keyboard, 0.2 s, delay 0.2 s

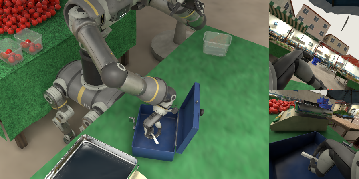R 86 1091 831, 16 89 -43, -94 0 -34, 1, tips 15 27 91, 16 46 92, 5 36 57, -8 35 51, -18 34 46. L 180 552 973, -27 14 -95, -89 34 31, 81, tips 13 10 103, 18 -89 104, 3 -89 105, -11 -90 102, -24 -88 86. Camera 1129, 0 69 72, 100 0 0

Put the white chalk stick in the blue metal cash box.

R> f7 x1
